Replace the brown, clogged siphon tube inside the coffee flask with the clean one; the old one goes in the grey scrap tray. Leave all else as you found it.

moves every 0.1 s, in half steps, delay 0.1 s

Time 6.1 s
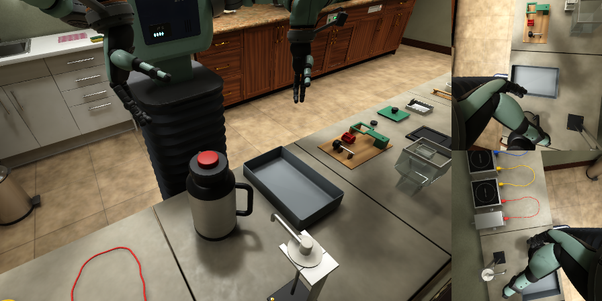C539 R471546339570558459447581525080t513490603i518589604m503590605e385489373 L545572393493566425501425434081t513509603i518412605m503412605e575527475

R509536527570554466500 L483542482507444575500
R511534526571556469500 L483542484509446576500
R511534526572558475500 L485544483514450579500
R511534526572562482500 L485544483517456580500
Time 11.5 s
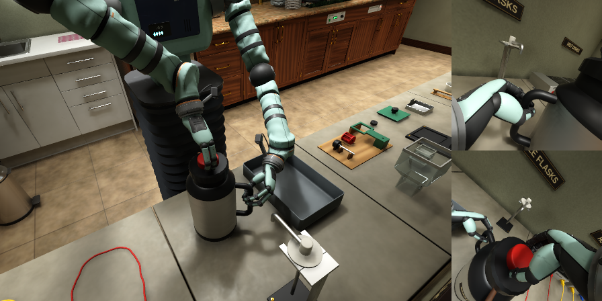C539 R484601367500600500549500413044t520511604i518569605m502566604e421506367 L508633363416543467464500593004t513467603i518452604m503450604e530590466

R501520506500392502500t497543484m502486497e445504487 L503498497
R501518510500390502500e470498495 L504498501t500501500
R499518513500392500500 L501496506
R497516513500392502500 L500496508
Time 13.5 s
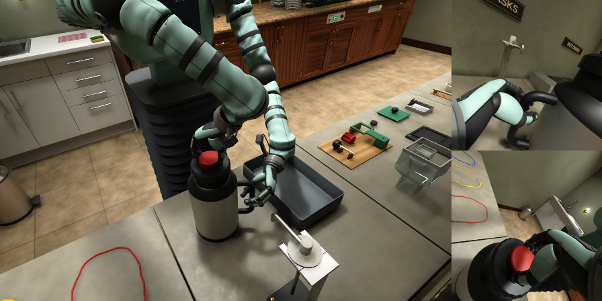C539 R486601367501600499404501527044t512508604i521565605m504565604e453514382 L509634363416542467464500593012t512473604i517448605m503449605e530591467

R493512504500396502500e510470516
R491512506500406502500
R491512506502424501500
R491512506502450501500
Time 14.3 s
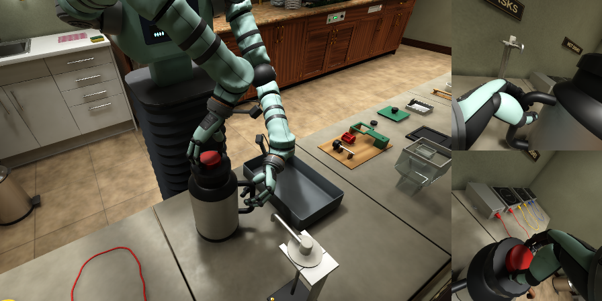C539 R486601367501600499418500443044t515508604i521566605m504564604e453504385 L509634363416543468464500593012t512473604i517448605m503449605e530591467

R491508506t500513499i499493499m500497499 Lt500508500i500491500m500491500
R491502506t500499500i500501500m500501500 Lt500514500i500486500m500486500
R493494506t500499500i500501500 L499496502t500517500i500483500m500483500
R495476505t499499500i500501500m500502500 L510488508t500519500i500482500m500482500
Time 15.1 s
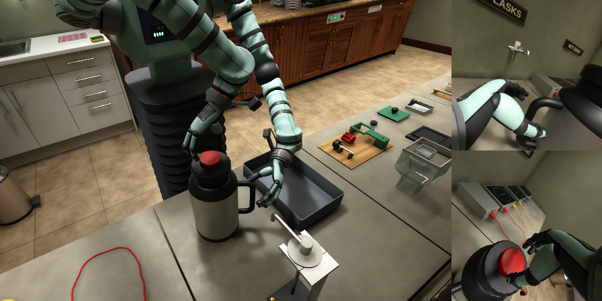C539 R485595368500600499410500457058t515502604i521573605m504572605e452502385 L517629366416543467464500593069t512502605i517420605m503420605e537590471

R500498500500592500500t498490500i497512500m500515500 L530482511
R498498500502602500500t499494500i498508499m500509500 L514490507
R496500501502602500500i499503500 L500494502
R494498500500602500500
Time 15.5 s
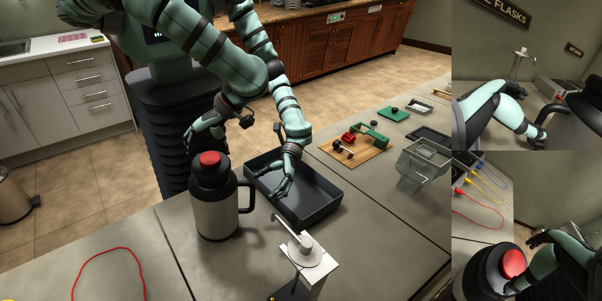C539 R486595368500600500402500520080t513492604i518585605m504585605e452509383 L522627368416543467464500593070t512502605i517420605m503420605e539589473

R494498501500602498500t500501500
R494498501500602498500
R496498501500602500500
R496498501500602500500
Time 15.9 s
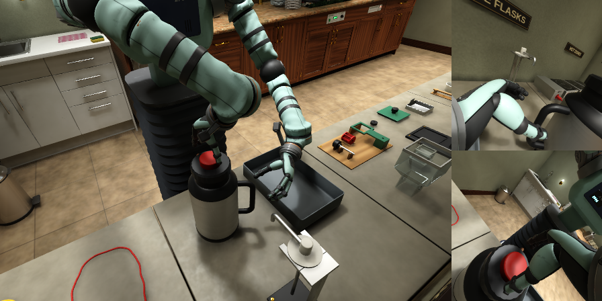C539 R485595368499600499453500588080t513493604i518586605m504586605e441516373 L521627368416543468464500593070t512502605i517420605m503420605e539589473

R496498501500602498500e422496462
R497498503500604498500
R497498503500604498500
R499496502500604498500
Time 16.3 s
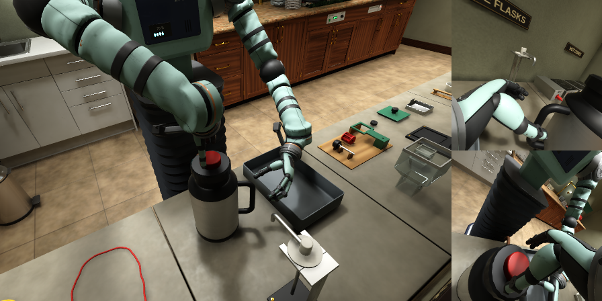C539 R485595368499600499529501596080t513493604i518586605m504586605e423514366 L521627367416543468464500593070t512502605i517420605m503420605e539589473

R499496502499604496500e427468490
R499498504499602496500
R499498504500602498500
R501496506500602498500
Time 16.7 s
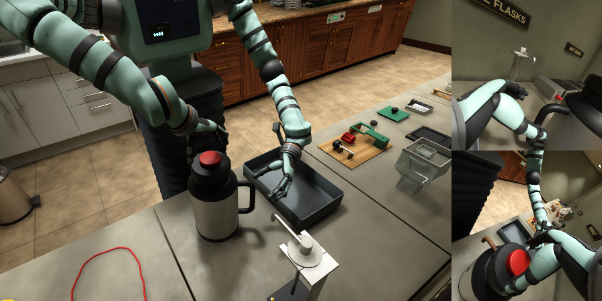C539 R485595367499600500583501555080t513493604i518586605m504586605e412508364 L521627368416543468464500593070t512502605i517420605m503420605e539589473

R501496506500604498500
R501496504500604500500
R500494502500604500500e583440549
R500496500498604499500e567472536
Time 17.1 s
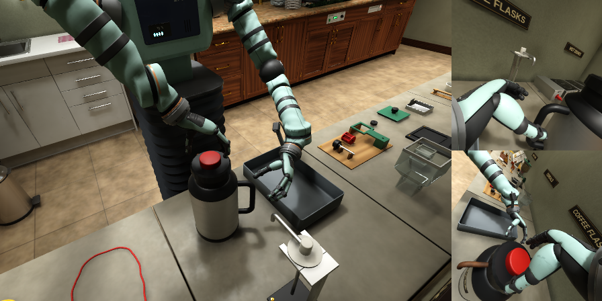C539 R485595368501600501595500470080t513493604i518586605m504586605e423489374 L521627368416543468464500593070t512502605i517420605m503420605e539589473

R498498500498604500500e549498521
R496498501499602502500e534518504
R497498503499600502500e527536493
R497498505500584500500e519546487
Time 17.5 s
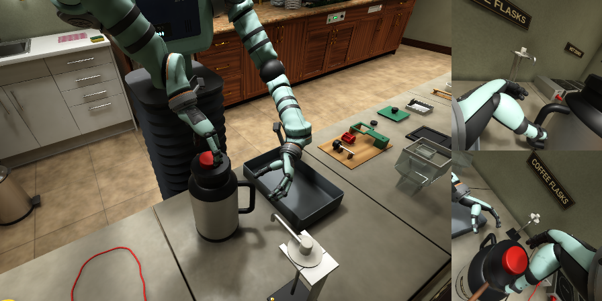C539 R485595367501600500554499416080t513493604i518586605m504586605e430490376 L521627368416543468464500593070t512502605i517420605m503420605e539589473

R500500506500562500500e511540487
R501498504500532500500
R499498504500510500500
hold
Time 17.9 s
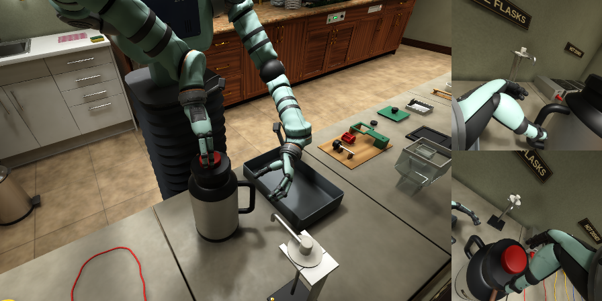C539 R485595368500600500518500402080t513493604i518586605m504586605e433497374 L521627368416543468464500593070t512502605i517420605m503420605e539589473

hold
R503512497t500505501i500499500m500497500 L502490508499504494500t500497500i500503500m500503500
R509524494500498502500t500510501i500493500m500492500 L506482517497508486500t500492500i500508500m500508500
R507522496t500514500i500490500m500488500 L510476524496512478500t500488500i500512500m500512500
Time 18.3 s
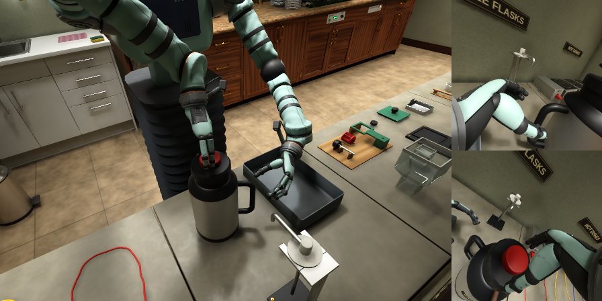C539 R486598367500600500519500402073t513497605i518583606m504583605e434499374 L522626369417546469467503594064t512499605i517423605m503423605e541589475

R502514500i500489500m500488500 L514470529495518474500t500489500i500512500m500512500
R500506500t500510500i500490500m500488500 L513466534495520472500t500489500i500512500m500512500
Rt500511500i500489500m500488500 L513464536493520471500t500490500i500511500m500511500
R497498503t500502500i500490500m500489500 L511464536492520469500t500490500i500505500m500505500
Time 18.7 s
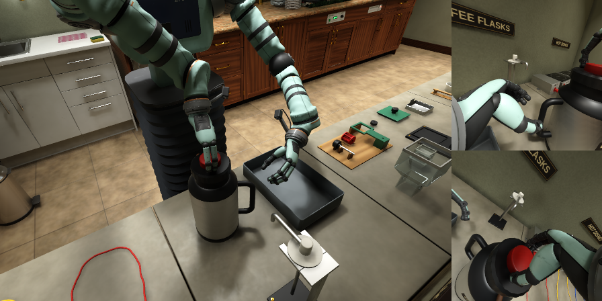C539 R487600367499600500519500402050t513508605i518571606m504570605e435501373 L525621375424560477480511597039t512488605i517436605m503436605e548586479

Rt500507499i499498499m500498499 L513464534494522469500t500501500m500501500
Rt501525495i499487498m500493497 L513466534494522470500t501491498i500508498m500505499
Rt503541488i499477495m500488496 L513466536494520470500t500499500i500502500m500503500
R497502503t504544484i499473494m500485496 L511464536494520470500t501490498i500505499m500503499
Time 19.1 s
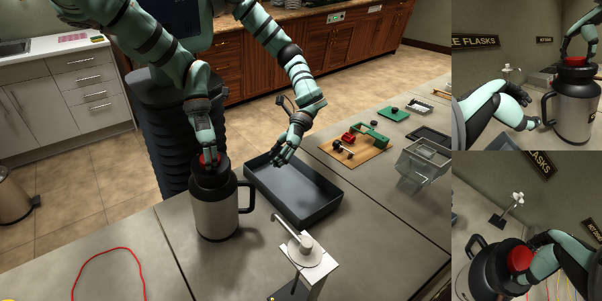C539 R487600367499600500519500402045t513510604i518569605m503568605e435501373 L530614384439578485501519598024t513479604i517444604m503442605e558579486

R498508500t505545483i499471492m500483495 L511464534494520470500t502478493i500513496m500507498
R498512499m501482495 L511466534494520470500t500501500i500498500m500499500
R496514499500498500500e496522491 L513468534494522470500m500498501
R496514499500482500500m501483496e474534478 L512468532494522470500
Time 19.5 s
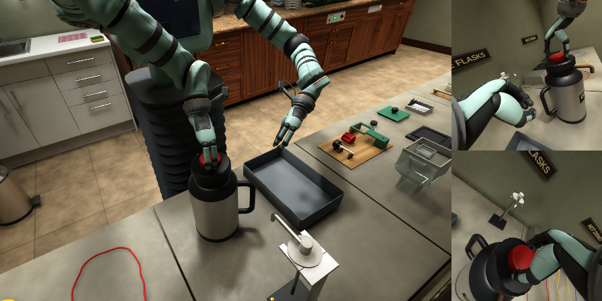C539 R487601367500600499520499402044t513511604i517569605m503568605e434503372 L533607392457589489521522595017t513474603i517445604m503443605e564572491

R498514499502458500500e453536471 L512468530494520470500
R498514499502430500500e437522471 L512468532494520469500t500502501i500499501
R496514499500408500500e429516475 L513468534494520470500e526460522
R498514500500396502500e435508482 L512468532494520470500
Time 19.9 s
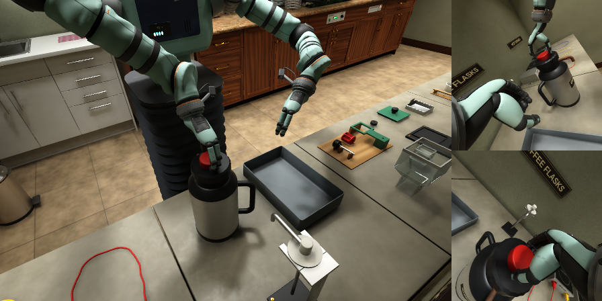C539 R487600367500600500563500422044t514511604i517569605m503567605e421505367 L537600400477597490540519590026t513480604i517441605m503442605e570564496

R498514500500394502500e452500490 L512472530495518472500
R498514500500394500500e481492499 L510478522497514480500
R498514500500394500500 L508486514499510488500
R498514500500394500500 L506492507500506494500
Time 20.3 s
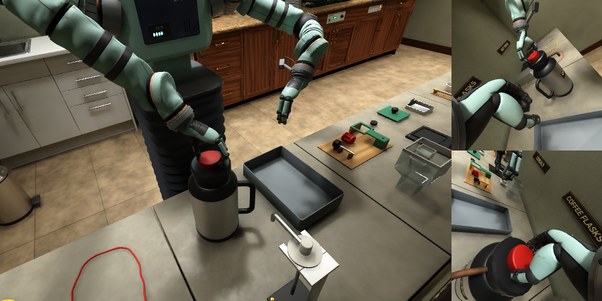C539 R487600367500600500598500480044t514511604i517569605m503567605e415503366 L539596405491599488551515585025t513480605i517442606m503442605e572559499

R499514502500394502500
R499514502500394502500e542528502 L500498500500500500500
R499514502500394500500e534550495
R497514503500394500500e538564494 L498496500
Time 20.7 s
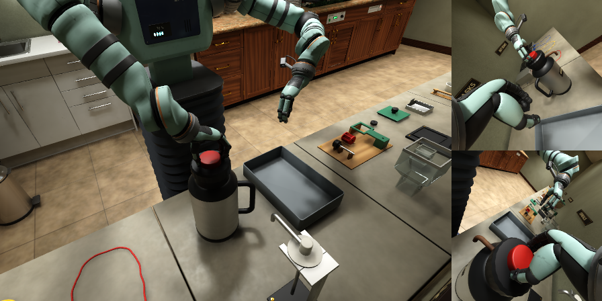C539 R487600367500600500577500564044t515510605i517568605m503566605e424504368 L540596405493599488553514584025t513480605i517442606m503442605e573558499

R497514503500394500500e543570499
R496514501500396502500e554564511
R494514501500396502500e570554523
R494514501500394500500e572550529 Le500500498
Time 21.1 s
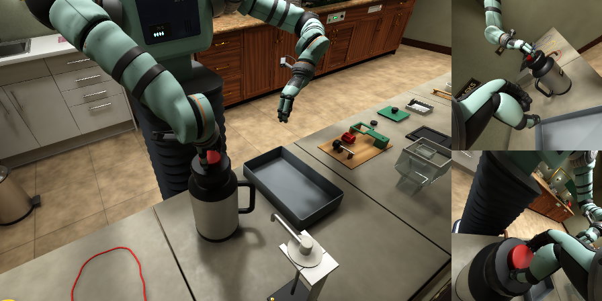C539 R487600367500600500519500598044t515510605i517568605m503567605e431513369 L540596405493599488553514584025t513480605i517442606m503442605e573558500

R494514501500394500500e573546535
R494514500500394500500e563540535
R496514499500394500500
R496514499500396500500
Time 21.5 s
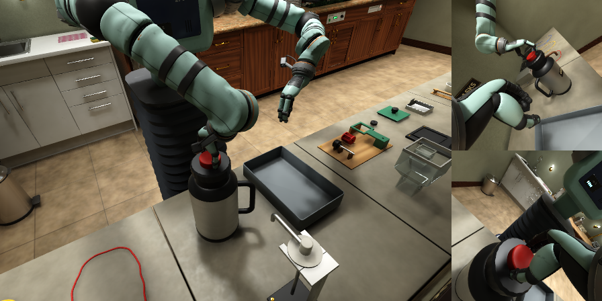C539 R487600367500600500443500582044t515510604i517568605m502567605e445520375 L540596406493599488553514584025t513480605i517442606m503442605e573558499

R496514499500396500500e534502526
R496514499500394502500e517496516
R496514499500394500500
R496514499500394500500
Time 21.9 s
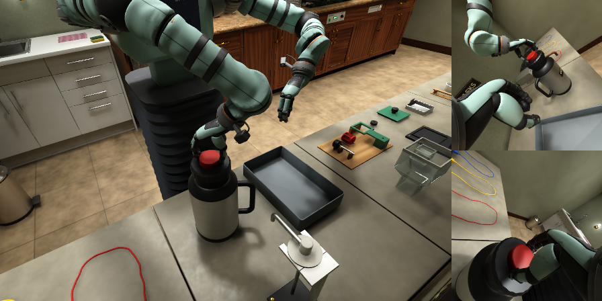C539 R487600367500600499402500519044t516511604i517569605m503567605e452518381 L540596406493599488553514584025t513480605i517442606m503442605e573558499

R497514497500396502500
R498514499502412501500
R498514499502434501500
R498508499500464502500
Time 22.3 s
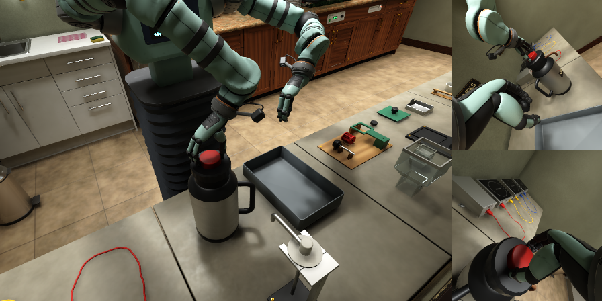C539 R486600367500600499415500448044t517511604i516569605m502566605e452507383 L539596406493599488553514584025t513480605i517442606m503442605e573558499

R498500499500486502500
R498492499
R498484499
R498472500
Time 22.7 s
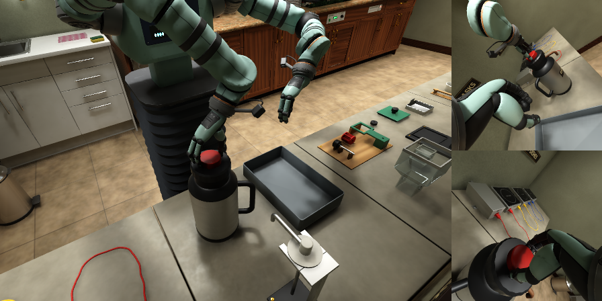C539 R487599367500600500418500443044t515511604i517569605m503567605e452506384 L540596405492599488553514584025t513480605i517442606m503442605e573558499

R496466501
R496466501t504545483
R497470503
R497480503
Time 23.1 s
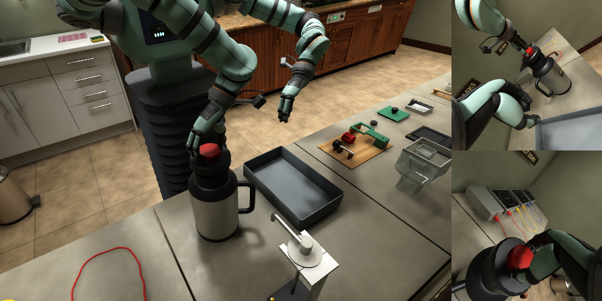C539 R487592367499600500418499442044t516511605i517569605m503567605e451500385 L540596405493599488553514584025t513480605i517442606m503442605e573558500

R496492501
hold
hold
Rt504545482
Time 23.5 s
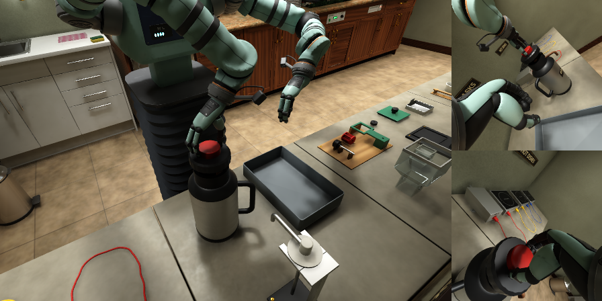C539 R487592367499600500418499443044t516511605i517569605m503567605e450500385 L540596405492599488553514584025t513480605i517442606m503442605e573558500

hold
L496498501
R494496501 L494498501
hold
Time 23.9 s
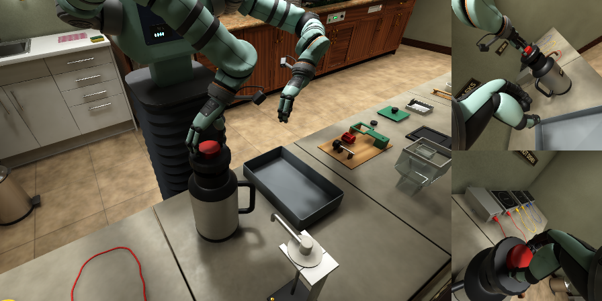C539 R486591367499600500418499443044t518511605i517569605m503566605e450499385 L540596405493599488553514584025t513480605i517442606m503442605e573558500

hold
R498498500
hold
B500499497
B500498486
B500496471
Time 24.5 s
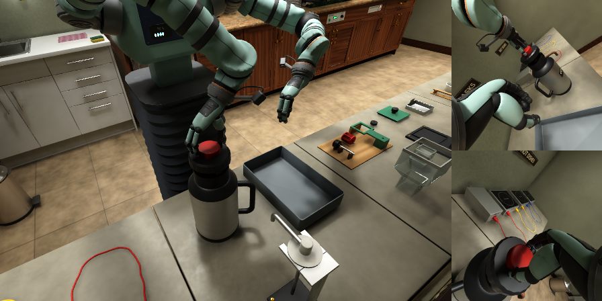C539 R486592367499600500418499443044t518511605i517569605m503566605e450499384 L539596405492599488553514584025t513480605i517442606m503442605e573558499

B500493457
B500491445
L493496498 B501490436
B501489430
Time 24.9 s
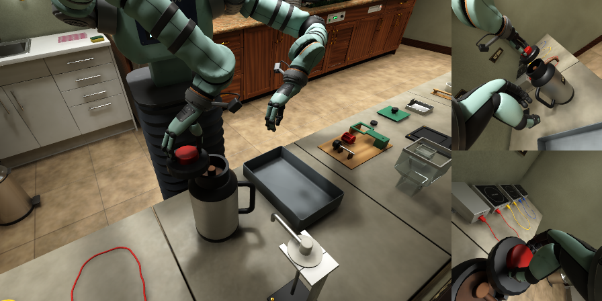C539 R467592361499600500410499455044t518511605i517569605m503566605e431499383 L525596391491599490565514575025t513480605i517442606m503442605e572558475

B500488429
B500489430
B500490435
B500491444
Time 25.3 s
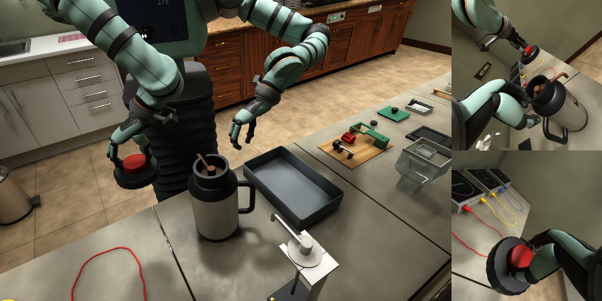C539 R438592357499600500403499476044t518511605i517569605m503566605e408499387 L501596374489599492579514560025t513480605i517442606m503442605e565558447

R499496502 B500493455
B500495469
B500497484
hold
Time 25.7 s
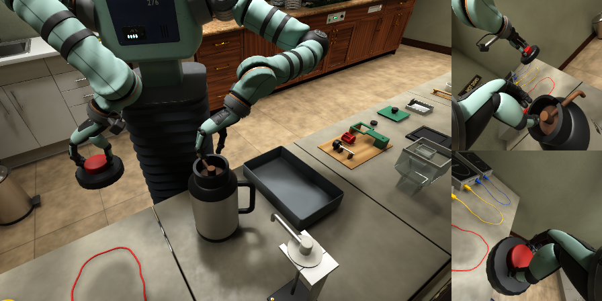C539 R422592357499600500401500487044t518511605i517569605m503566605e398499390 L487596367488599493586514550025t513480605i517442606m503442605e560558435

hold
hold
hold
hold
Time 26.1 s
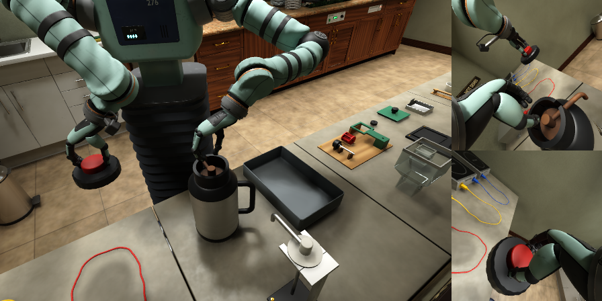C539 R421592358499600500401499488044t518511605i517569605m503566605e398499390 L486596367488599493586514549025t513480605i517442606m503442605e560558434

hold
hold
hold
hold
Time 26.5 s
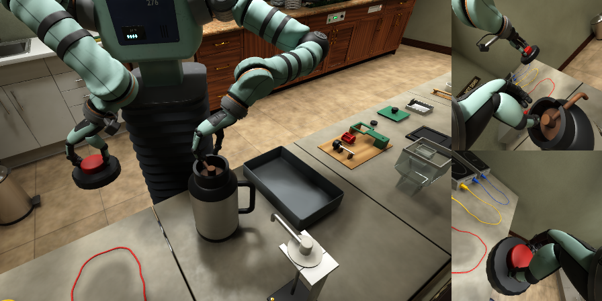C539 R421592357499600500401499488044t518511605i517569605m503566605e397499390 L486596367488599493586514549025t513480605i517442606m503442605e560558434

hold
hold
hold
hold
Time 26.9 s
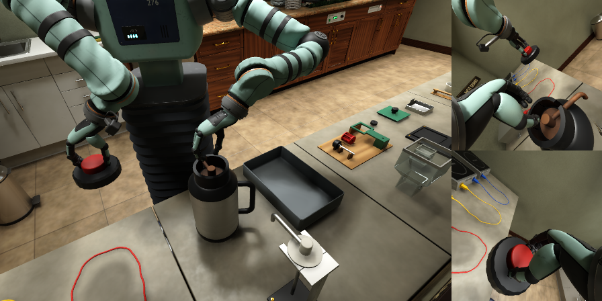C539 R421592358499600500401499488044t518511605i517569605m503566605e397499390 L486596367488599493586514549025t513480605i517442606m503442605e560558434

hold
L499512502
L499526502
L499530502
L499530502
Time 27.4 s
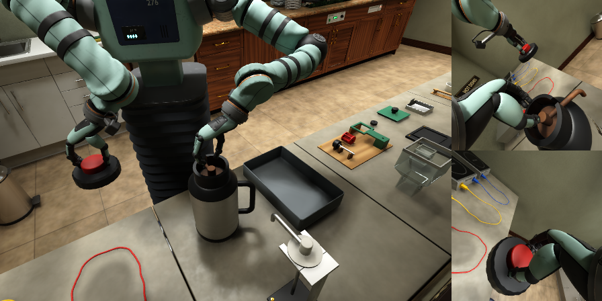C539 R421592358499600500401499488044t518511605i517569605m503566605e397499390 L486601367488599493586514549025t513480605i517442606m503442605e559561435

L499526502
L497522503
L497520503
L498518500
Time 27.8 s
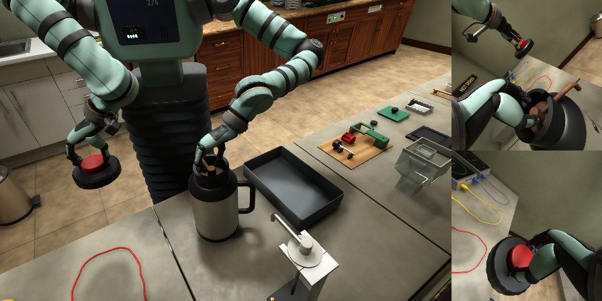C539 R421592358499600500401499488044t518511605i517569605m503566605e397499390 L486606367488599493586514549025t513480605i517442606m503442605e558563436

hold
L499500502
hold
L496498501m500498501
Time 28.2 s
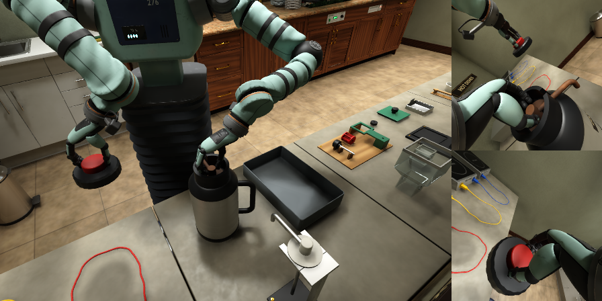C539 R421592358499600500401499488044t518511605i517569605m503566605e397500390 L486608367488599493586514549024t513480605i517442606m504444605e557565437

Lm500497501
hold
Lm499495501
hold
